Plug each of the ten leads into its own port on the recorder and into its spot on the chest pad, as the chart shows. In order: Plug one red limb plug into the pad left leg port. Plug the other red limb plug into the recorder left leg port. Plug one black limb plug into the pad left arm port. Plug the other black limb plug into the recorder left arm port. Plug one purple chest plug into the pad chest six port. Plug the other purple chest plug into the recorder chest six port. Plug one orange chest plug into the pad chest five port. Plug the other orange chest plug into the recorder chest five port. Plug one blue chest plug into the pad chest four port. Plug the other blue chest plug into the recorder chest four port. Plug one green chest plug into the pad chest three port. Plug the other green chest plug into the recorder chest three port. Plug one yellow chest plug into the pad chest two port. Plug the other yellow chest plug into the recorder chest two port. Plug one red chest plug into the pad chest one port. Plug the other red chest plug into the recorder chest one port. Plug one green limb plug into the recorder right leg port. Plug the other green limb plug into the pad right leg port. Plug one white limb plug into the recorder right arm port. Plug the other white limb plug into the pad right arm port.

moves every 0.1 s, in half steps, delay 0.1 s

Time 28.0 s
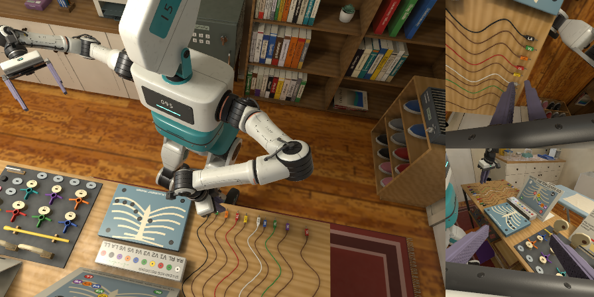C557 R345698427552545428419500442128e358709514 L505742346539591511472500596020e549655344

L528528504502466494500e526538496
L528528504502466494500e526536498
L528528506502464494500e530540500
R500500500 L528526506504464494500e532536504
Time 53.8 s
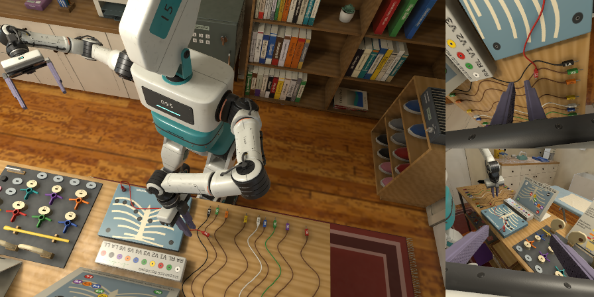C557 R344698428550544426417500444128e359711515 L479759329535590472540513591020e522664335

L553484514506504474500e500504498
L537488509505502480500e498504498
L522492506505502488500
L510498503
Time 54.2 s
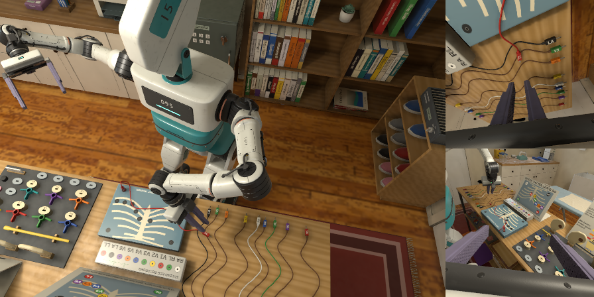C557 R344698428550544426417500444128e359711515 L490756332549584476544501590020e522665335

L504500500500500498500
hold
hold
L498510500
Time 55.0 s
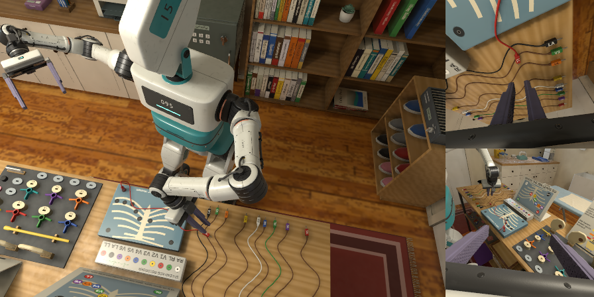C557 R344698428550544426417500444128e359711515 L490762332551583475544500590020e520668334

L498562502
L498558502
L500550502500500500500
L500540502
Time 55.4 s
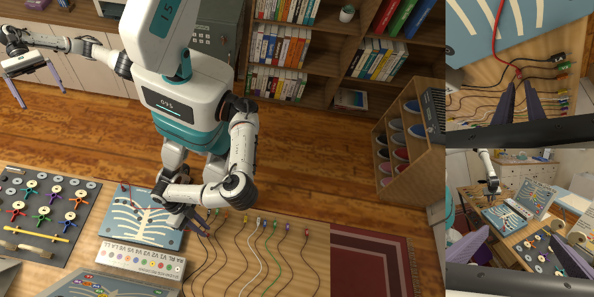C557 R344698428550544426417500444128e359711515 L490775333552582475543500590020e515676332

L498530500
L498520500
L500512500
L500506500e506510498
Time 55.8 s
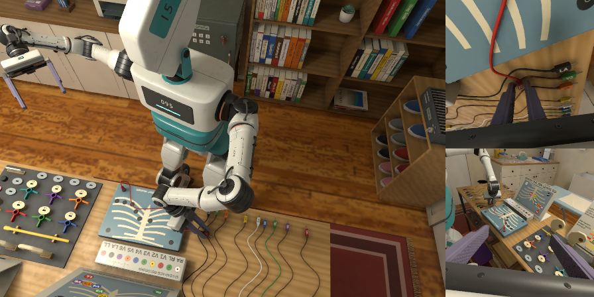C557 R344698428550544426417500444128e359711515 L490781333552582475543500590020e512681332

hold
L500500500
L500498500500500500480
hold
L500500500
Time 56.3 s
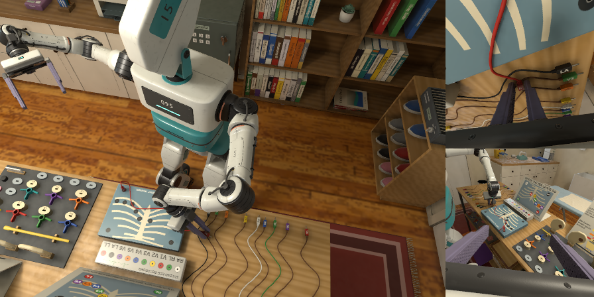C557 R344698428550544426417500444128e359711515 L490782333552582475543500590020e513682332

hold
hold
hold
hold
hold
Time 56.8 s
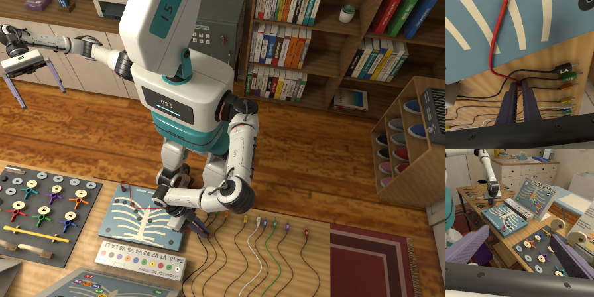C557 R344698428550544426417500444128e359711515 L490782333552582475543500590011e513682332

L500488500
L500474500
L494454500500500502500
L486436499502498504500
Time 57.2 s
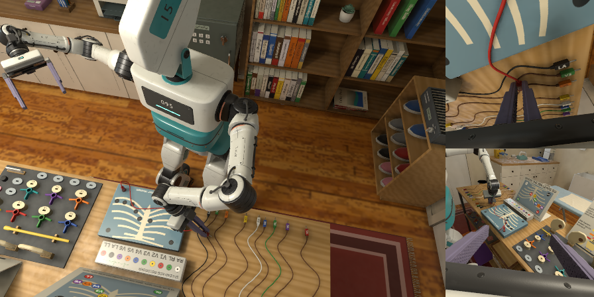C557 R344698428550544426417500444128e359711515 L490778333552582475543500590011e514681332

L472424496505496508500
L458418495507494515500
L444418494509492519500
L434420493510492523500
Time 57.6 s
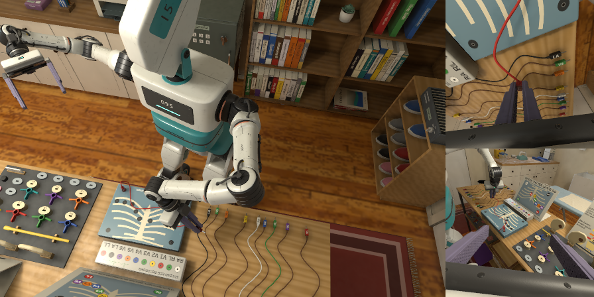C557 R344698428550544426417500444128e359711515 L482761332544587480540501592011e519672333

L430422493510492525500
L430422491508492525500
L429424491508492525500e497470510
L424426492508492525500
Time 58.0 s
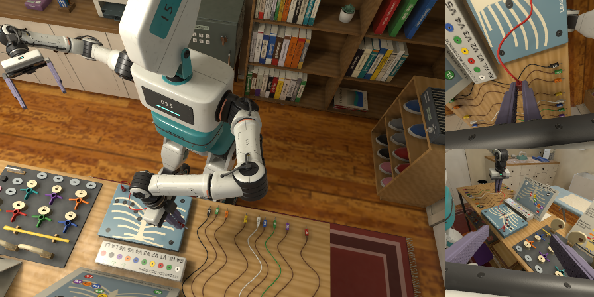C557 R344698428550544426417500444128e359711515 L467743330529595489534500594011e521665335

L418436496508492525500
L412448499508492527500
L402462501508492527500
L396472502506492527500
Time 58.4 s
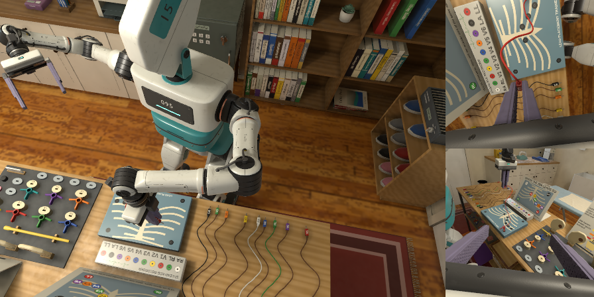C557 R344698428550544426417500444128e359711515 L448730330510599497528500596011e517661336

L389476504506492527500
L387476504506490529500
L387478504506490529500e453504509
L389480504504492528500e453504511
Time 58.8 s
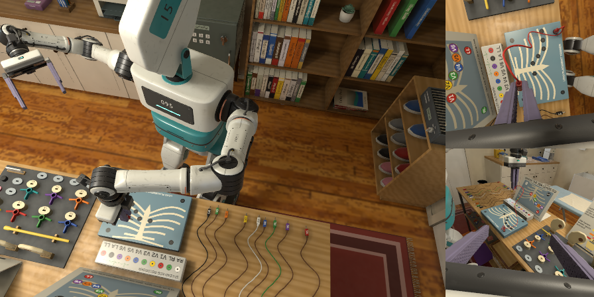C557 R344698428550544426417500444128e359711515 L424725330491600503521500598011e506663337

L387478504504492528500e453506513
L390482502504492528500e455514511
L398496500502492528500
L406514497502490530500
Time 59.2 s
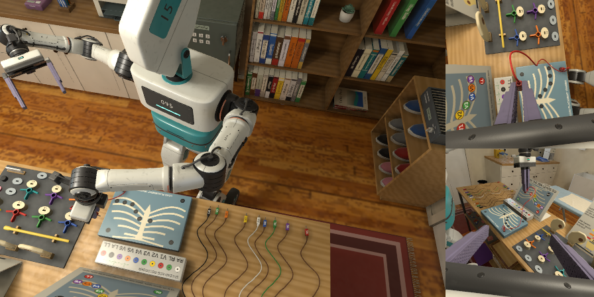C557 R344698428550544426417500444128e359711515 L400720331471595505516499599011e495664340

L420538492502490530500
L439554485502492528500
L468560478502492528500
L499558464502490528500
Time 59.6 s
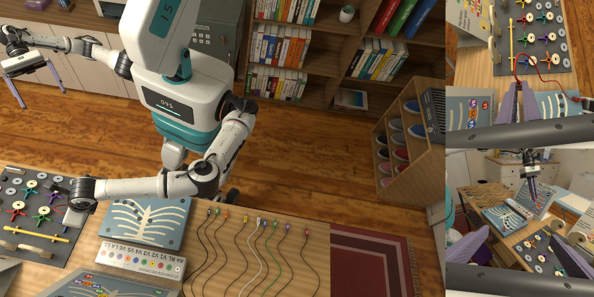C557 R344698428550544426417500444128e359711515 L384729329451587504509500600011e491672339

L530550450502492528500
L550542444502492526500
L554538448500494522500
L547538457501494518500
